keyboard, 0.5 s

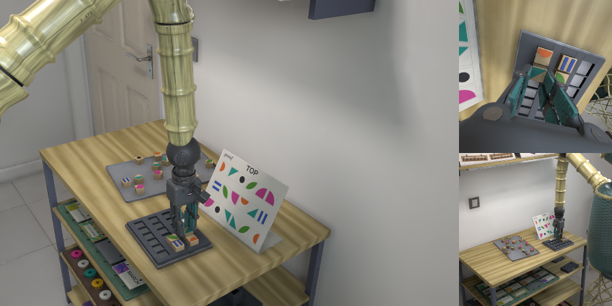R -91 775 1010, 0 100 1, -83 1 -56, 25. Base. Camera 825, 2 47 88, 100 -4 0

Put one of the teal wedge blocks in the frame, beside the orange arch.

> f7 w1 x10
